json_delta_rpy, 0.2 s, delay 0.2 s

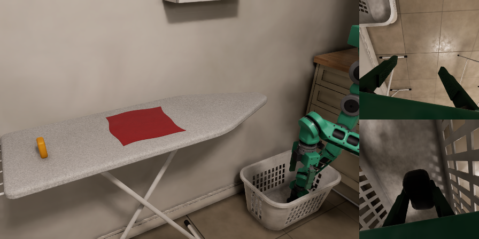R 68 -415 97, -5 -19 -98, -25 95 -17, 44. L 403 0 670, 0 0 -100, 0 100 0, 104. Base. Camera 1083 850 1453, -18 -86 -47, -98 21 0

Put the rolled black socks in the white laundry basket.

{"right": {"position": {"x": 0.1, "y": -0.6, "z": -0.4}, "rotation": {"roll": 0.3, "pitch": 0.0, "yaw": 0.0}, "grip": 0.84}}
